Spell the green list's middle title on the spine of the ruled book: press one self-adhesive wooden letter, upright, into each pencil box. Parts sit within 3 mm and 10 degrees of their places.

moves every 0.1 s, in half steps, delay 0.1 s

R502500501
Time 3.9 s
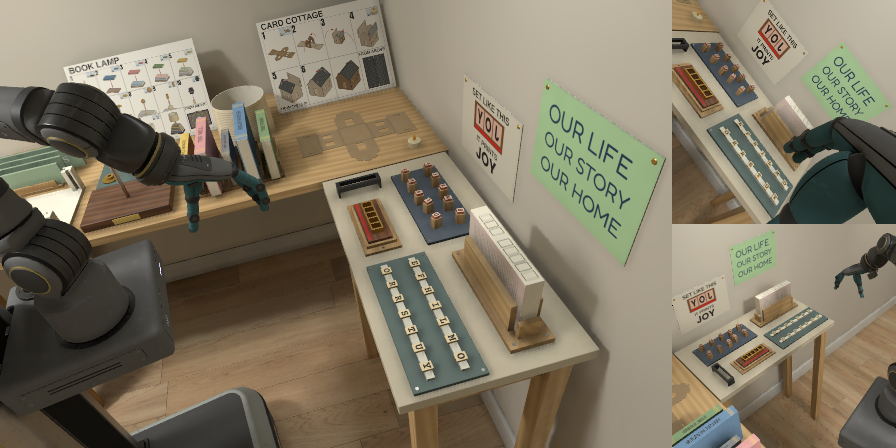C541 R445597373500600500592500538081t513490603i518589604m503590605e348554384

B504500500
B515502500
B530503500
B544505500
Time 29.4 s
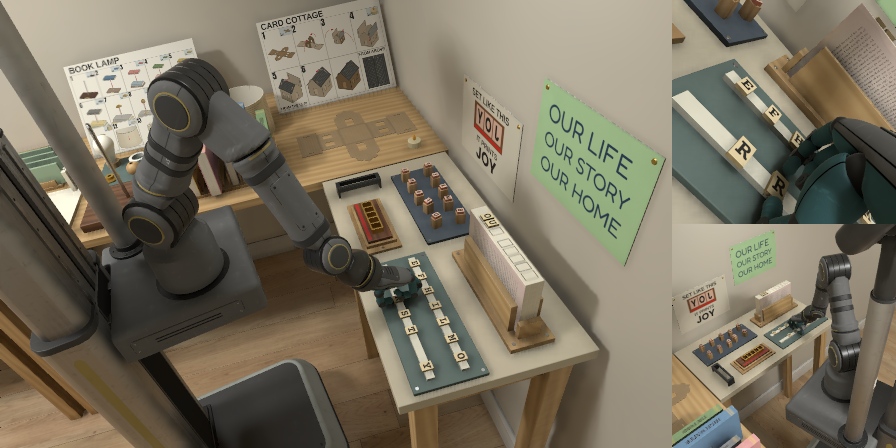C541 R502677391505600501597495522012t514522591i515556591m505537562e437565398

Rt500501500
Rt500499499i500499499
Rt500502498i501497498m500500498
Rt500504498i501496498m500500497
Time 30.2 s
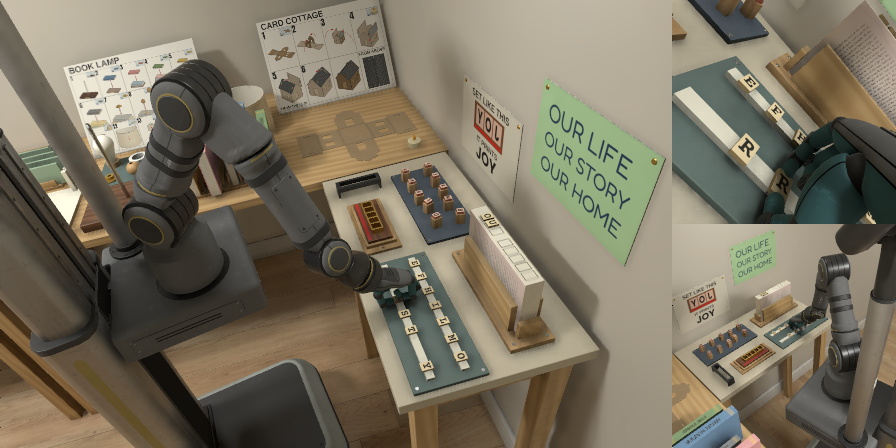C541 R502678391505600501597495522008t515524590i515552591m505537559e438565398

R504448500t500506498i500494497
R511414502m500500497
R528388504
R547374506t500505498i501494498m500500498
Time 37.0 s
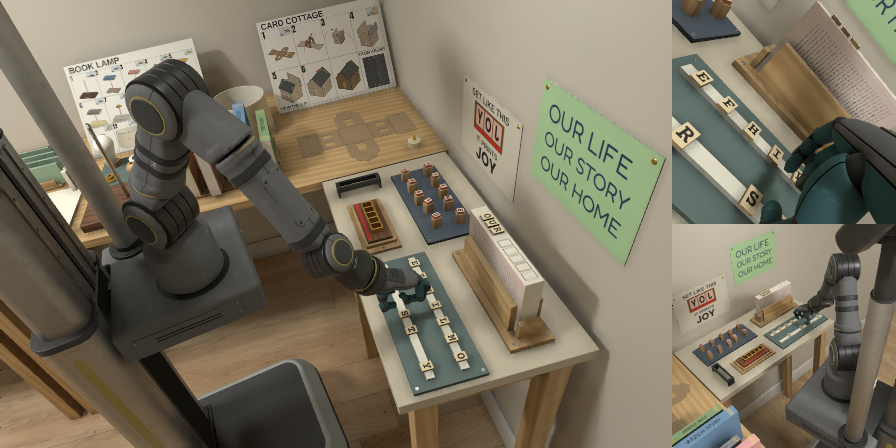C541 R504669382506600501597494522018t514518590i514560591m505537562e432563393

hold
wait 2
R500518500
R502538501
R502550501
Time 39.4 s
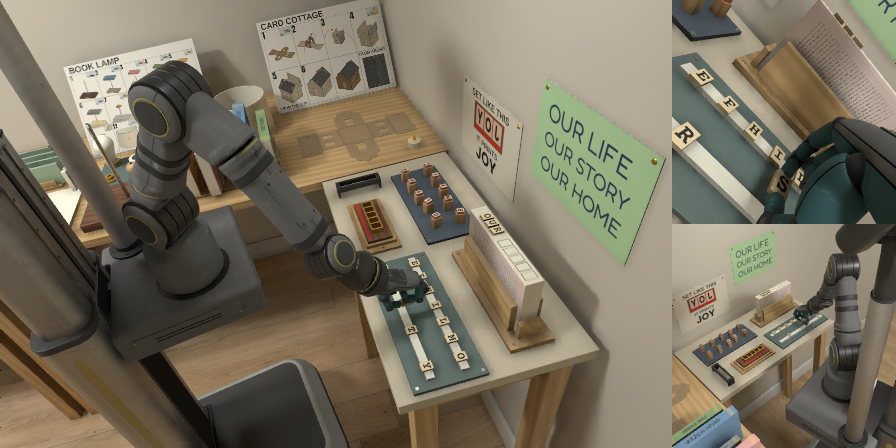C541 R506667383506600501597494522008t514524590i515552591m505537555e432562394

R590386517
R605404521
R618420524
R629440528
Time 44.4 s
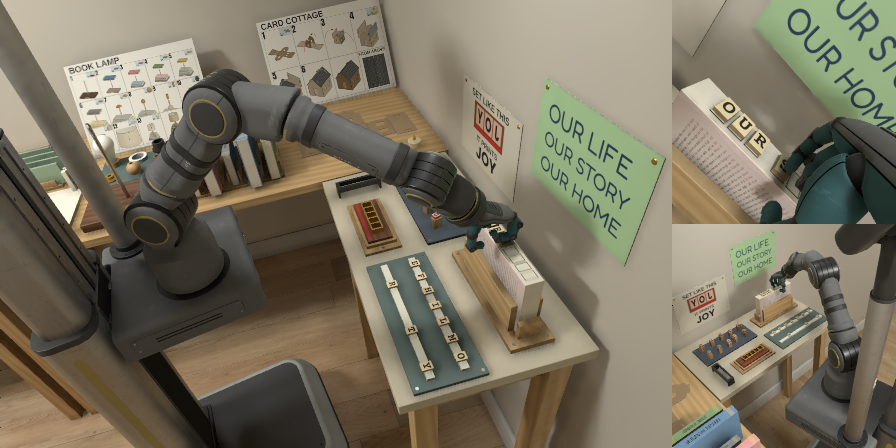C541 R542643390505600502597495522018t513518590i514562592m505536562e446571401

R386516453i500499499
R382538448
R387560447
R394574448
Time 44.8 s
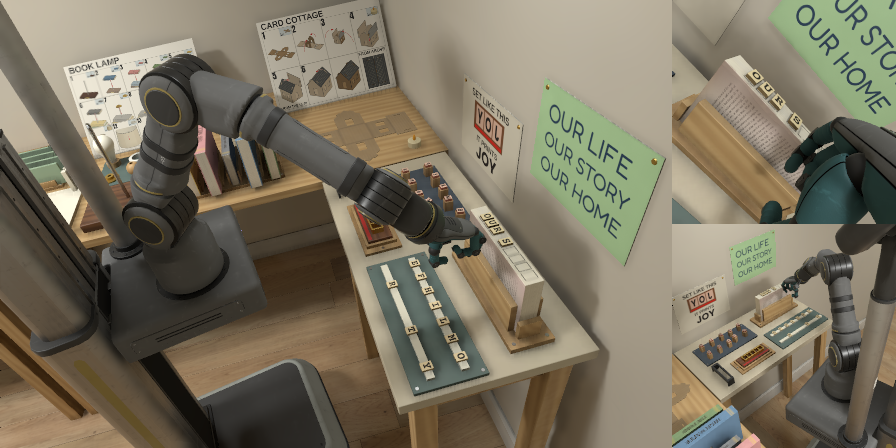C541 R525645383505600502597494522018t513518590i514561592m505536562e435563398

R404590450
R418598453e502510464
R441598466
R463588476
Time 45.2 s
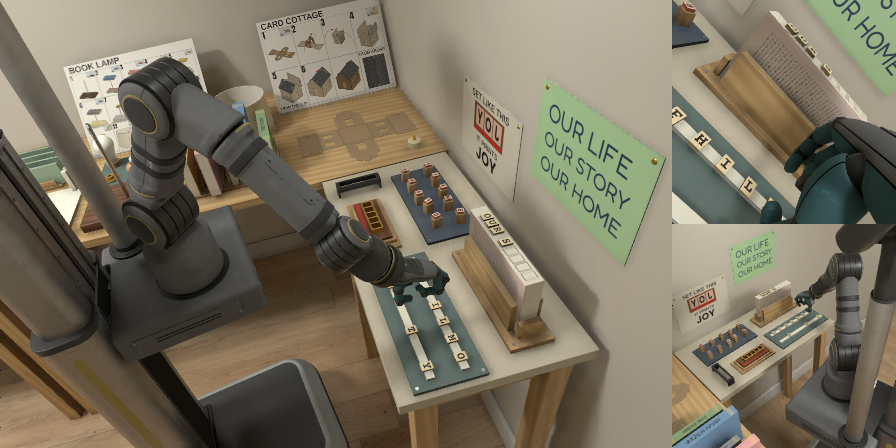C541 R510659375505600502597495522018t513518590i514561591m505536562e430562393

R481560489
R491532495
hold
hold
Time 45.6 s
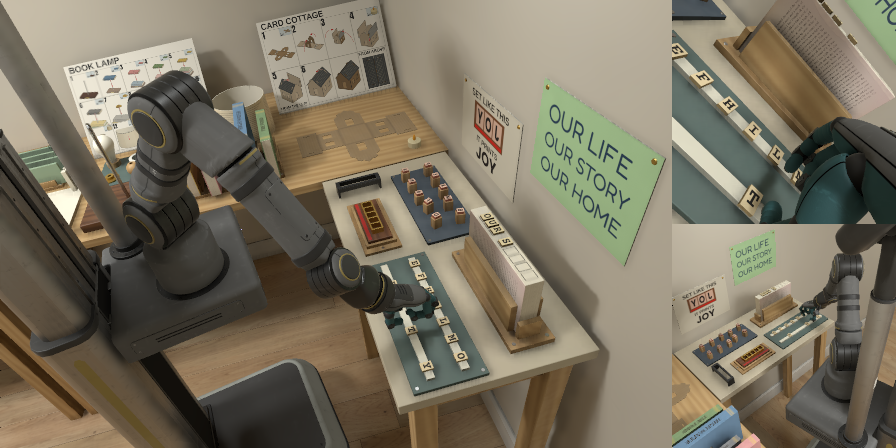C541 R506669373505600502597495522018t513518590i514561591m505536562e433565389

hold
R500520500
R500538500
R500550500
R500546500498500499500t500503500i500497500
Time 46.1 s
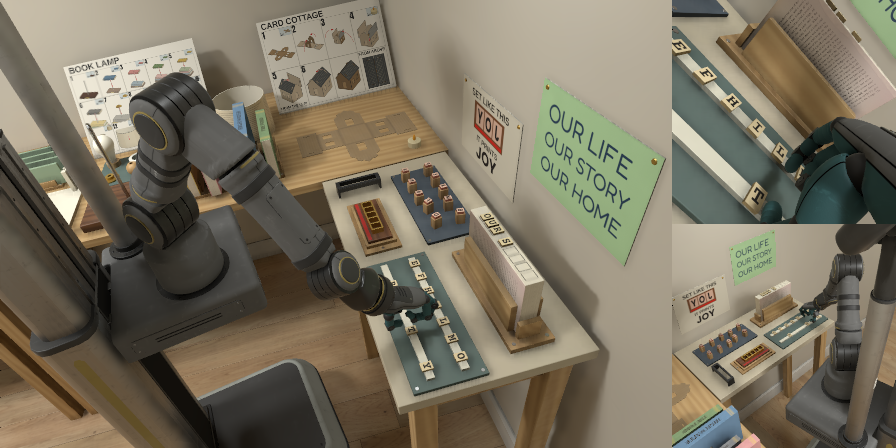C541 R506671373505600502597495522018t513518590i514561591m505536562e435566388

R502534501t501505500i501495500
R502522501
Ri501495500
R500506500t500502500i500496500
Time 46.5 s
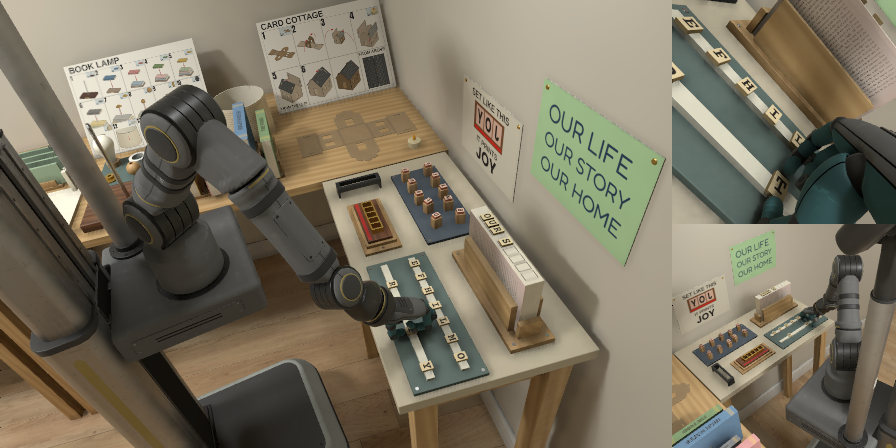C541 R506677373505600501597495522012t514522590i515556591m505536562e437569385

Rt500502500
Rt500499500i500499500
Rt500501499i500497499m500500499
Rt500503498i501495497m500500497
hold
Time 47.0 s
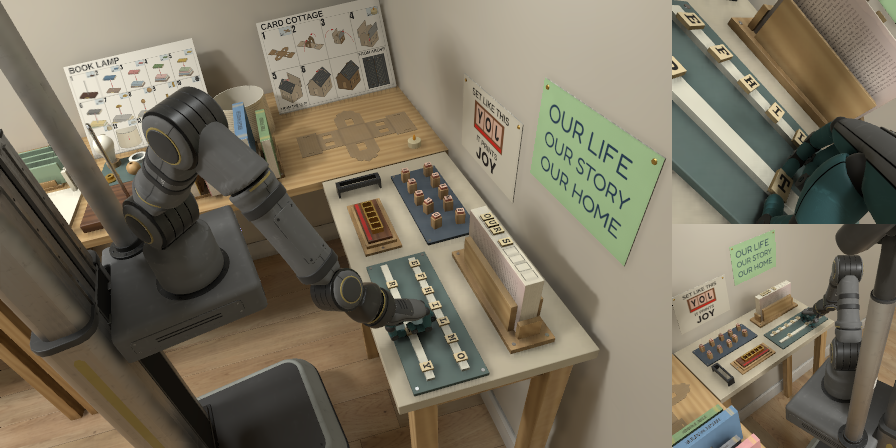C541 R506678373505600501597495522010t514523590i515554592m505536562e438569385

Rt501505499i501493498m500500497
R500490500m500500497
R502476501
R506448501t500506498m500500497
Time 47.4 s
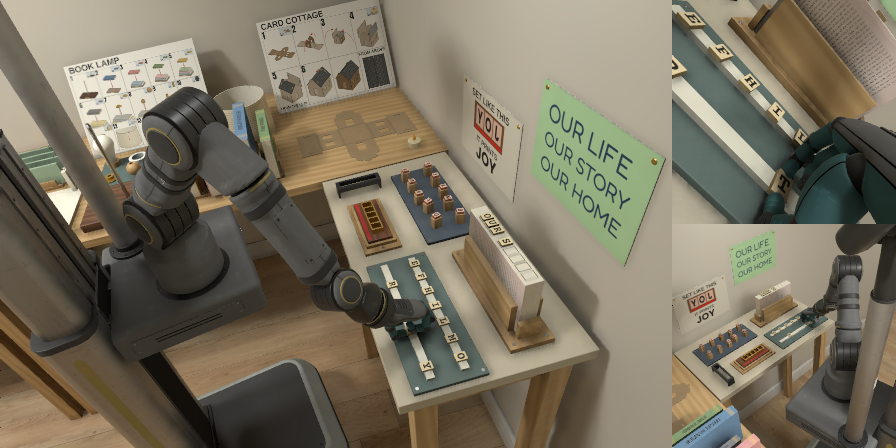C541 R506678373505600501597495522008t515524590i515552591m506536558e438569385

R511414504t500505498
R525386509i501495498m500500497
R543374518t500504498
R565376523i501496498m500501498
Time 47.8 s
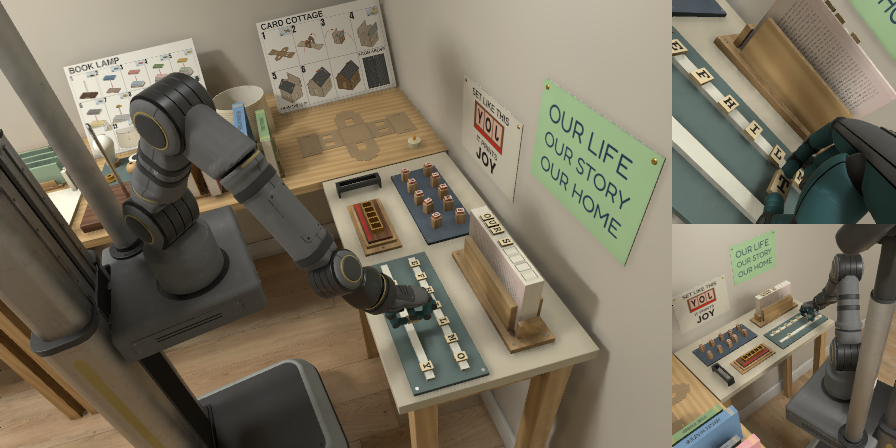C541 R508667373505600501597495522008t514524591i515552592m506536555e433564389

R586388531t500503498
R604404536
R616420539
R626440542
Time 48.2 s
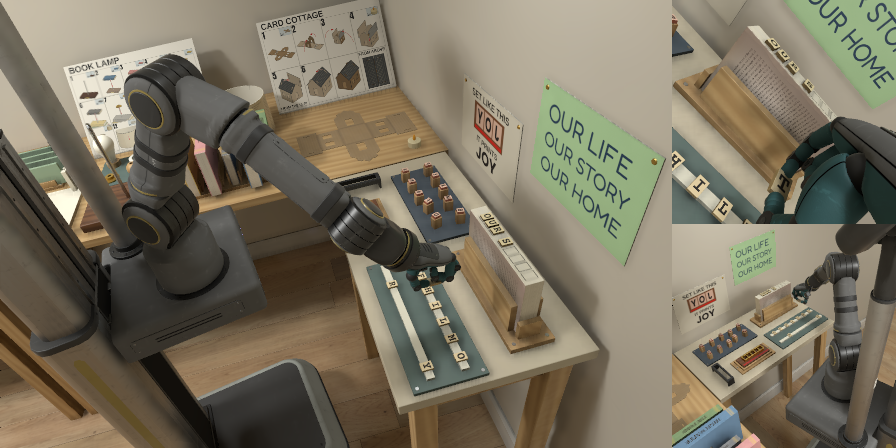C541 R519649377505600501597495522008t514524590i515552592m506537553e432562396

R635458543t500503499
R629480540
R615498533
R585508525
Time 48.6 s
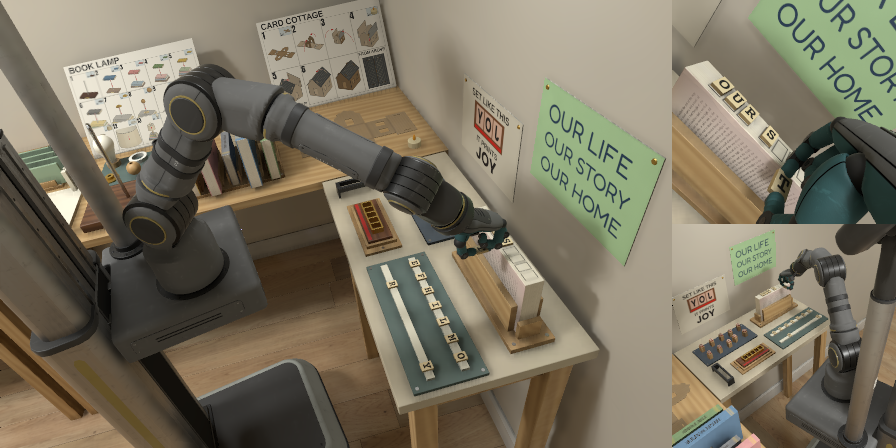C541 R540640383504600501597496522008t514524590i515552592m506537553e443569399

R549508514
hold
hold
hold
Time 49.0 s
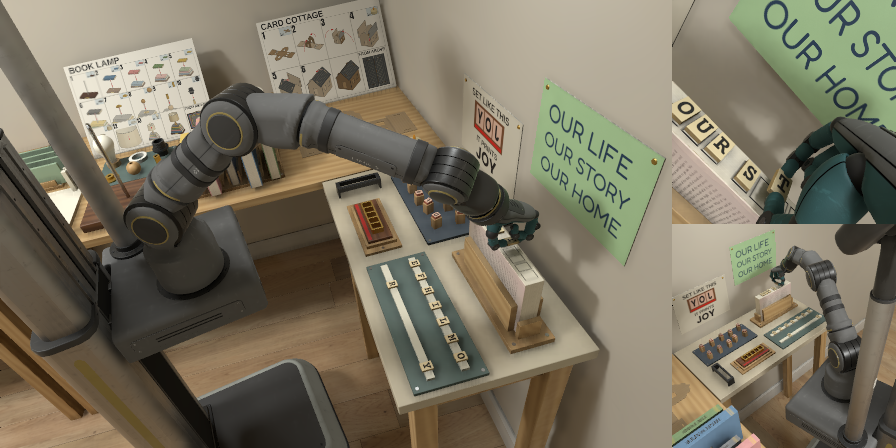C541 R550641386505600501597495522008t514524590i515552592m506537553e451576400

hold
R502512501501502498500
R502524501501506498500
R502528501
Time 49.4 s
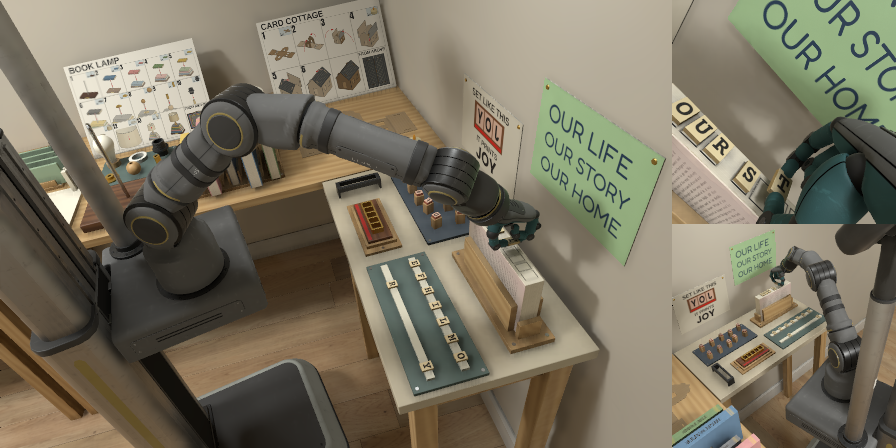C541 R551642387505600501597495522008t514524590i515552592m506537553e451577400

R502524501500504500500t500502499i500496499
Rt500501500i500499500
Rt500499500i500501500
Rt500498500
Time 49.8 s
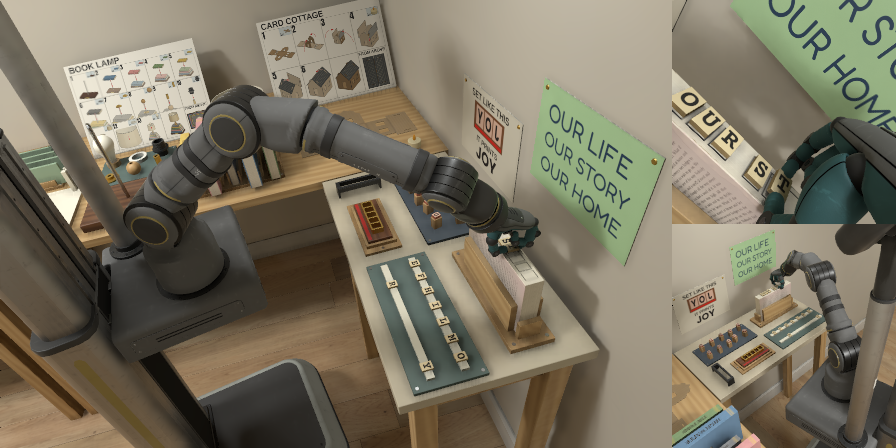C541 R551646387506600501598494519008t514524591i515553592m506537553e452577400

Rt500498500i500502499
Rt500497500i500502499
Rt499494501i499507499m500500501
Rt499492502i499506500m500499505
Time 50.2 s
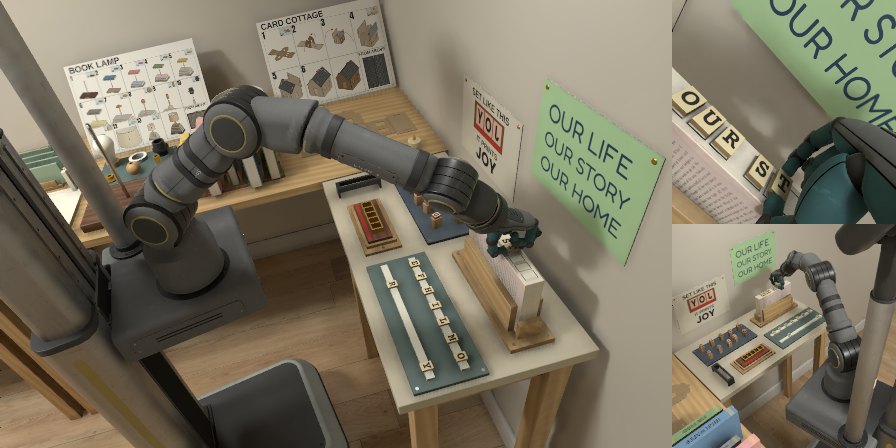C541 R551646387506600501598494519011t514522590i515555591m506537553e452577400

Rt499493501m500498506
Rm500499506
Rt500497499m500500505
Rt500502499
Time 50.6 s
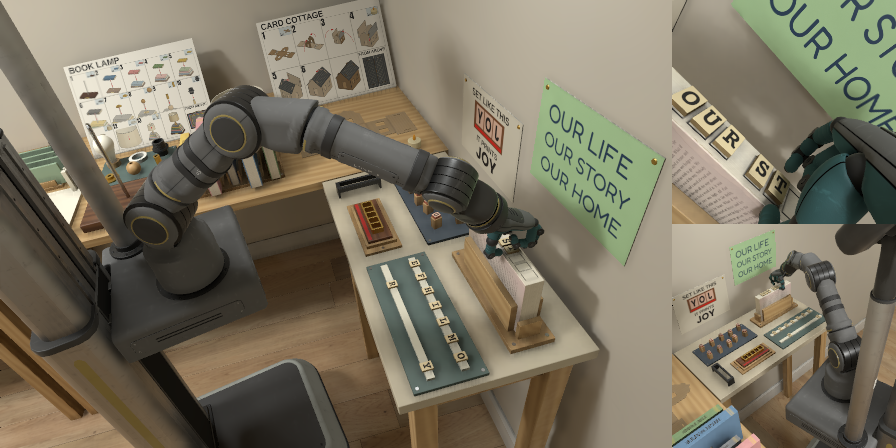C541 R551646387505600501598495519021t513515591i514561591m506536559e452577400

Rt500503500
Rt500503500
hold
hold
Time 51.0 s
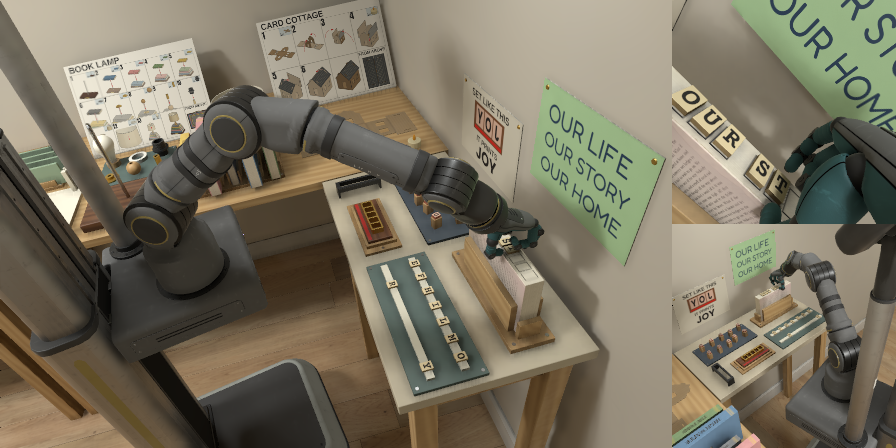C541 R551646387506600501598494519019t513517591i514561591m506536562e452577400

R498490499
R497482498500498500500
R485480498500496500500t501501500
R474486497
R472500496502496501500
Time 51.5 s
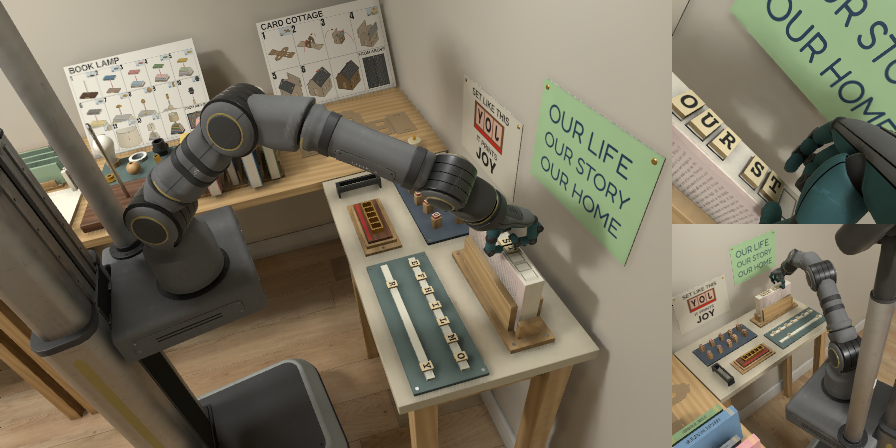C541 R550644386506600501598494520018t514518590i514561591m506536562e451576400

R477508496
R489514496
R496514500
hold
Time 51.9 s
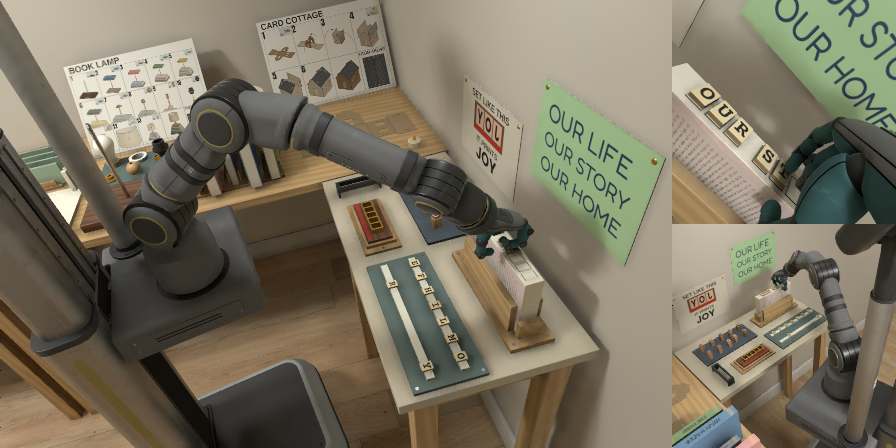C541 R546645386505600502597494522018t514518590i514561591m506536562e448574399

R500508500
hold
hold
R487488495
R471474486i500500502
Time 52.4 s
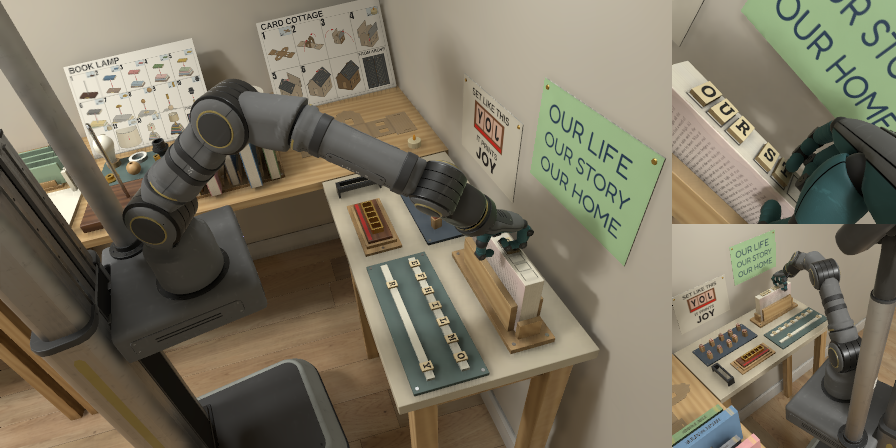C541 R546645386506600502597494522018t514518590i514561590m506536562e448574399

R445476466
R426490444
R420518426i500500499
R424542415i500500499
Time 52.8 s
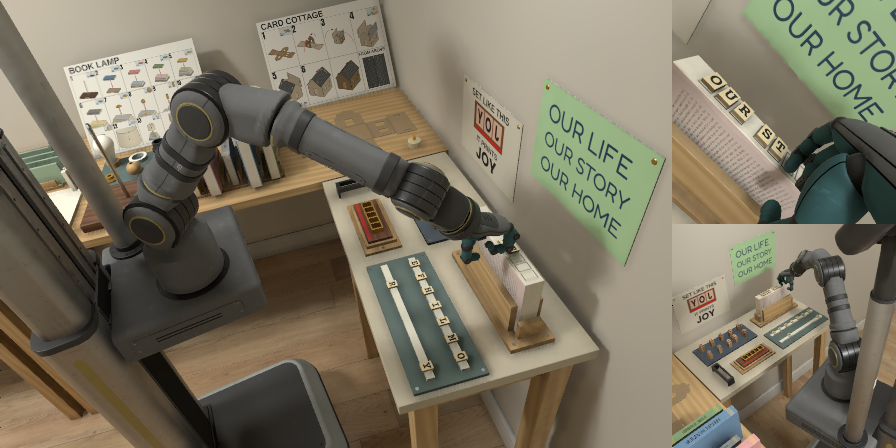C541 R538642380506600502597494522018t514518590i514561592m506536562e443570398

R438564411
R451578412
R464592417e519532451
R476598426
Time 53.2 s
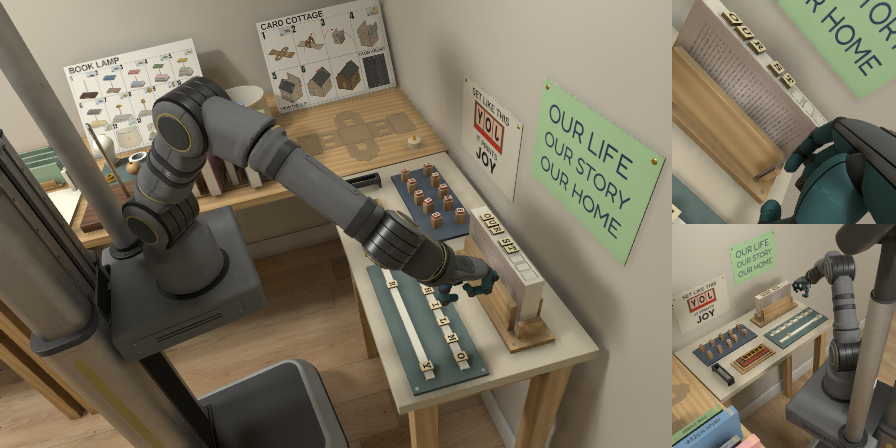C541 R528652367505600502597494522018t514518590i514561591m506536562e440569390

R482594446
R490582465
R496554484
hold
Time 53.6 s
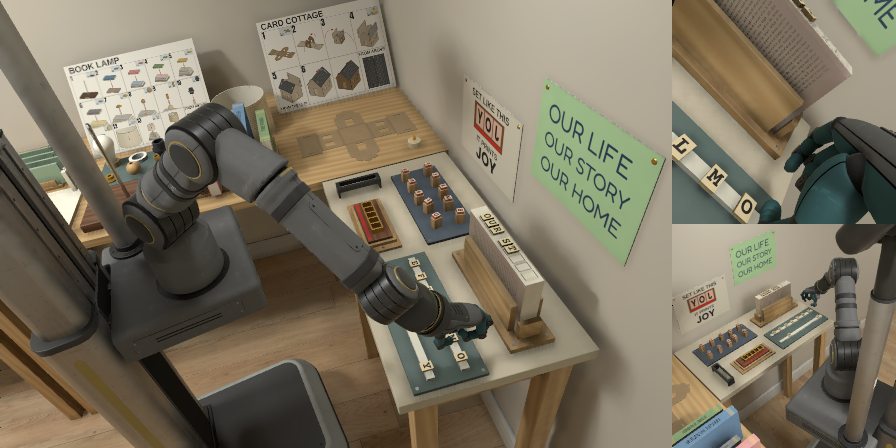C541 R525667358505600502597495522018t514518590i514561591m506536562e444575383

hold
hold
hold
R500518500
R501538498
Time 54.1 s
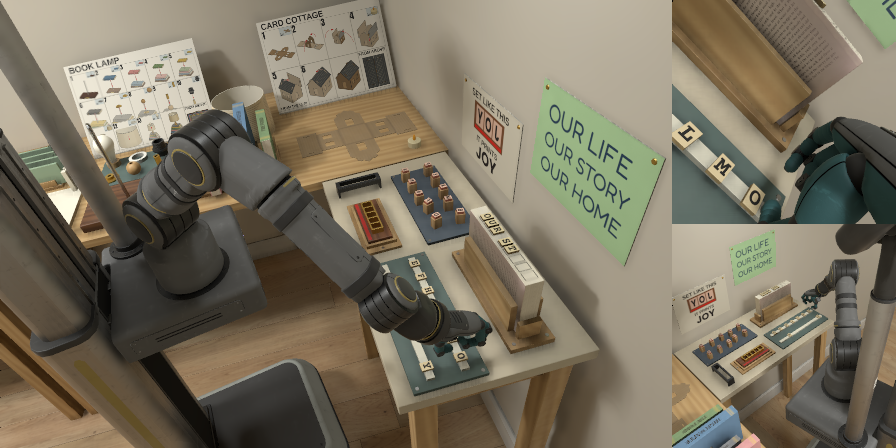C541 R525669358505600502597494522018t514518590i514561591m506536562e444577381

R501550498497500501500
R503546499t500503500i500497500
R502534501t500505500i500495500
R501522503
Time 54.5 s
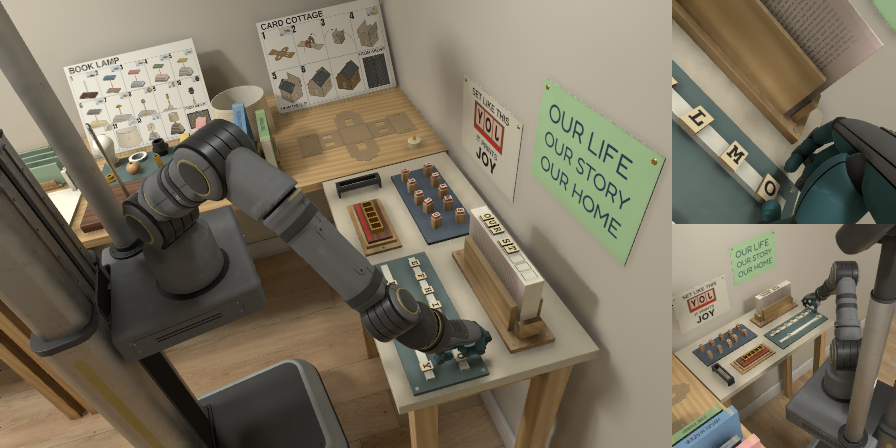C541 R525675357505600501597495522017t514519590i514560591m506536562e446580379

Ri501495500
Ri500496500
R500502500t500498500i500499500
Rt500499499i500499499
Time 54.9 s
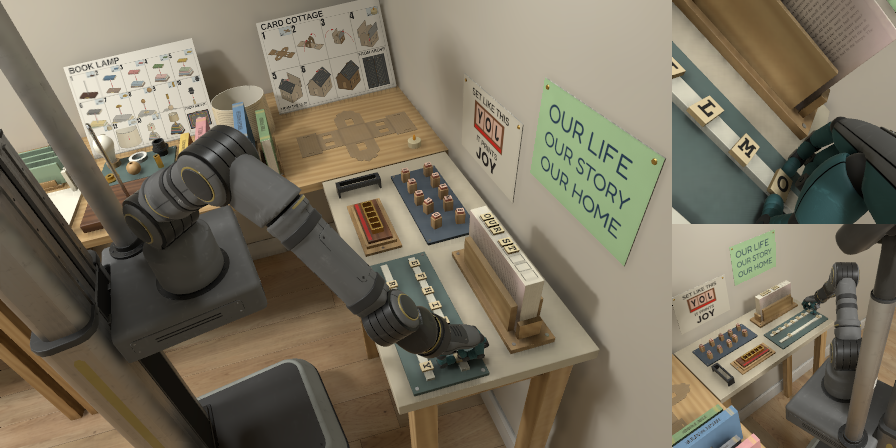C541 R525678358505600501597495522010t514523591i515554592m506536562e447581378

Rt500502498i501497498m500500498
Rt500506498i501494498m500500497
hold
Rt501505499i501495499m500500497
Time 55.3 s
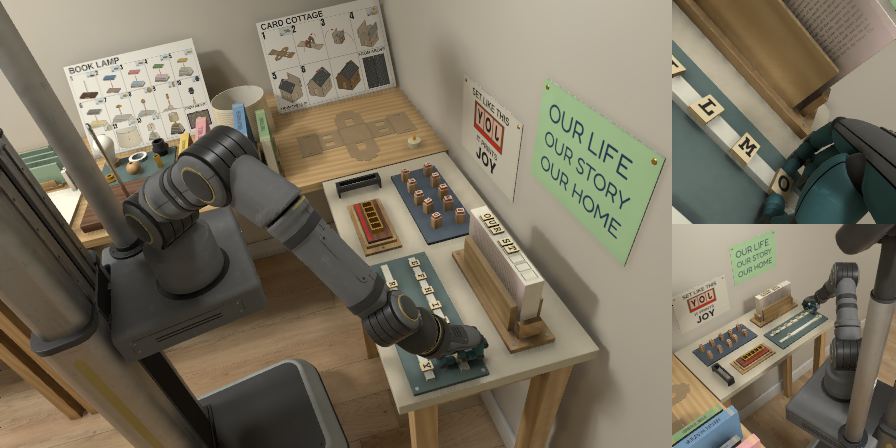C541 R525678358505600501597495522008t514523589i515552590m506536560e447581378

R502490501t501505499i501495498
R502476501t501506499i501494498m500500497
R501448503
R503420506m500500497
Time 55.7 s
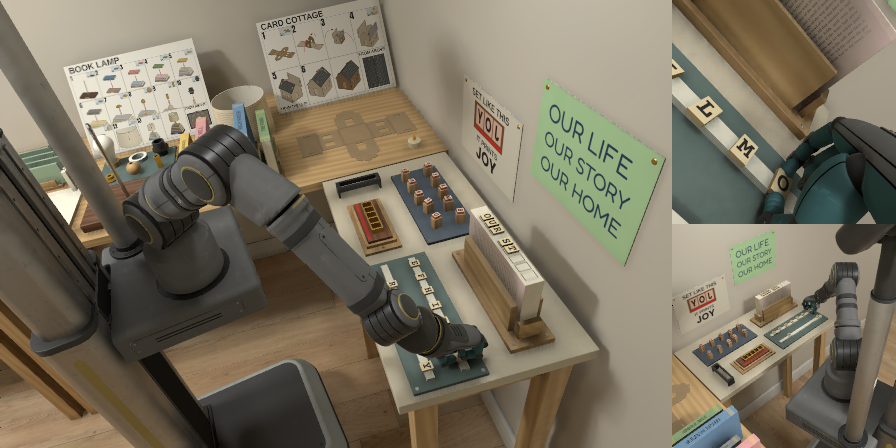C541 R525677358505600501597495522007t515524590i515552591m506536557e446581379

R507394516
R515382530
R524382542m500501499
R534388554t500505498m500501499
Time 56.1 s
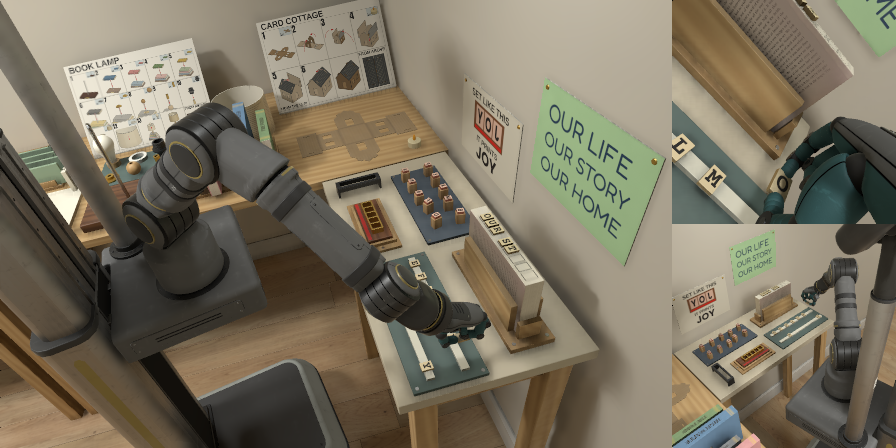C541 R526663359505600500597495522007t515524591i515552591m506536554e443574384

R547398566m500501499
R560412576m500501499
R574432580i501495498
R589454579
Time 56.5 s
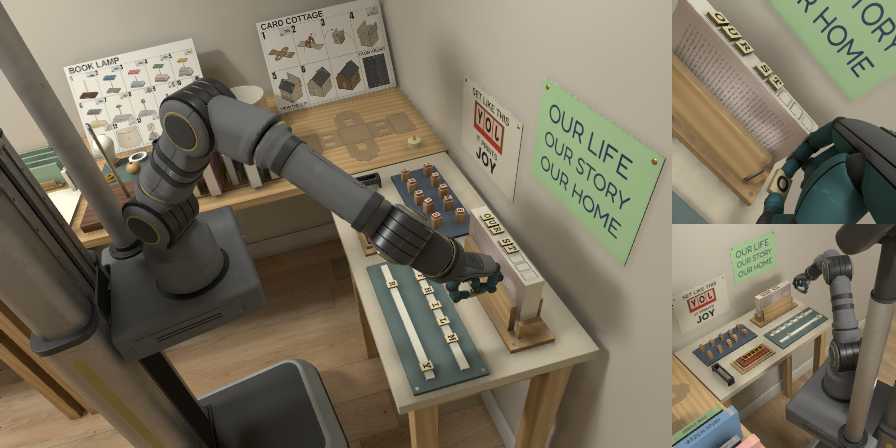C541 R533646369505600501597495522008t514524591i515552591m506538553e442569392

R593476567
R587496553i500495498
R566506533
R541508517
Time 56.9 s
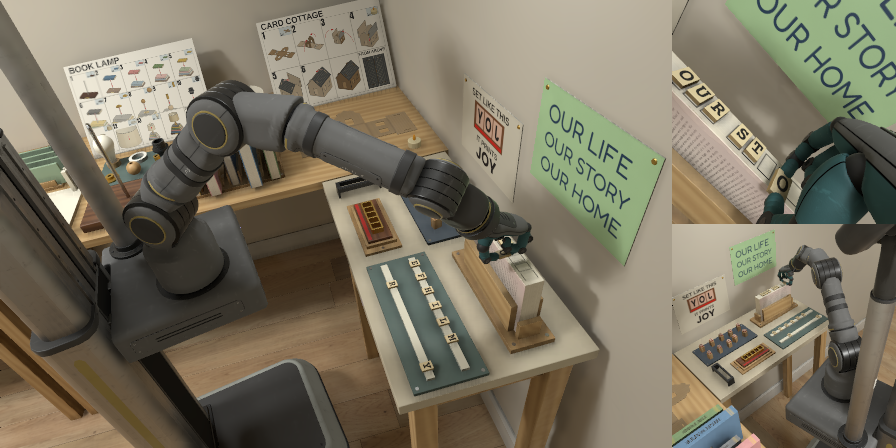C541 R547640380504600501598496522008t514524591i515552591m506538553e449575397

hold
R506500501
R500498500501498498500
hold
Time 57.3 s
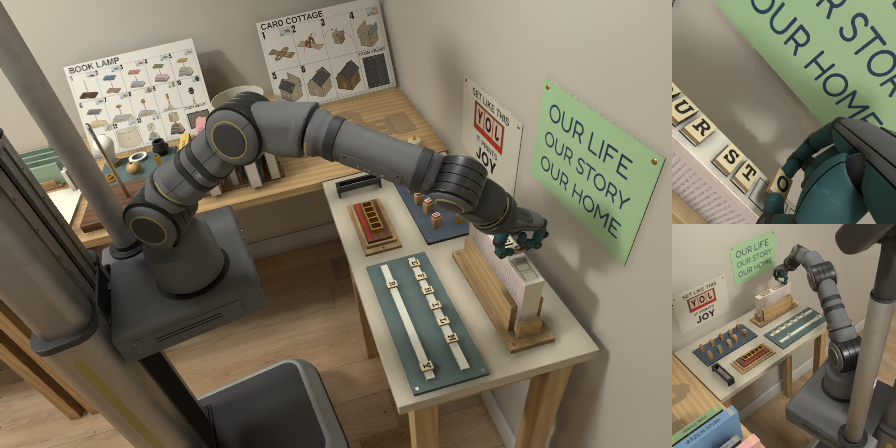C541 R552642382505600501598495522008t514524591i515552591m506538553e452579398

hold
R500500500
R500502500500502500500
R502512501500504500500
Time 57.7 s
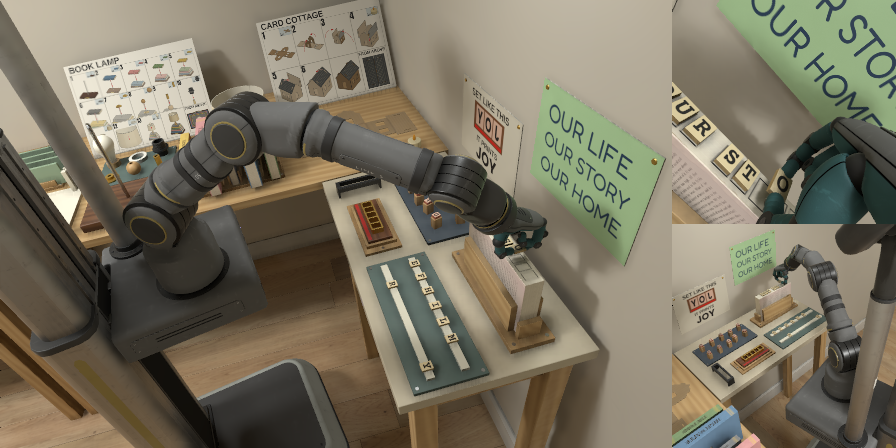C541 R552641382505600501597495523008t514524591i515552591m506538553e452579397

R502522501500506500500
R502526501500506500500
R500524500t501503499i501497499
Rt500501500i500499500
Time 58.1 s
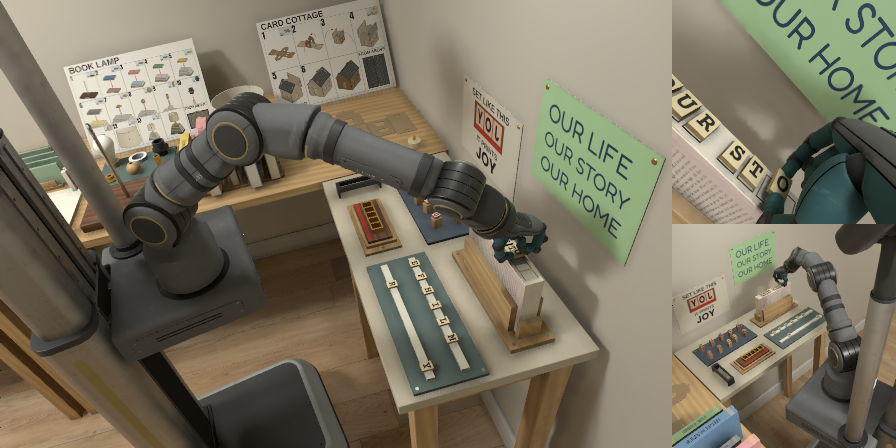C541 R552645382505600501598495520008t514524591i515552592m506538553e453579398

R500508500t500499500i500501500
hold
Rt500498500i500501499
Rt500497500i500502499
